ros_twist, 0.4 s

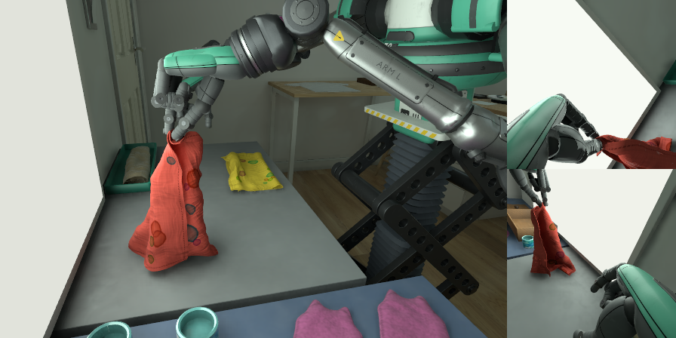R 540 -109 896, -13 44 -89, 82 56 15, 40, tips 15 9 124, 15 84 125, 7 43 74, -10 41 66, -22 39 60. L 587 200 971, 40 -6 -91, -82 42 -39, 0, tips 15 -39 126, 16 -52 126, 6 -44 67, -10 -42 59, -21 -40 53. Base. Camera 578 635 1089, -22 -89 -39, -97 23 2

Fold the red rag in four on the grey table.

right_twist: {linear: {x: -0.034, y: 0.003, z: 0.006}, angular: {x: 0.25, y: 0.02, z: -0.23}}
right_gripper: {position: 0.040}
right_thumb: {thumb_x: 0.000, thumb_y: 0.000, thumb_z: 0.000}
right_index: {index_x: 0.000, index_y: 0.000, index_z: 0.000}
right_middle: {middle_x: 0.000, middle_y: 0.000, middle_z: 0.000}
right_ring: {ring_x: 0.000, ring_y: 0.000, ring_z: 0.000}
right_little: {little_x: 0.000, little_y: 0.000, little_z: 0.000}
left_twist: {linear: {x: -0.064, y: -0.025, z: 0.098}, angular: {x: -0.16, y: -0.26, z: 0.27}}
left_gripper: {position: 0.000}
left_thumb: {thumb_x: 0.000, thumb_y: 0.000, thumb_z: 0.000}
left_index: {index_x: 0.000, index_y: 0.000, index_z: 0.000}
left_middle: {middle_x: 0.000, middle_y: 0.000, middle_z: 0.000}
left_ring: {ring_x: 0.000, ring_y: 0.000, ring_z: 0.000}
left_little: {little_x: 0.000, little_y: 0.000, little_z: 0.000}
cmd_vel: {linear: {x: 0.000, y: 0.000}, angular: {z: 0.000}}
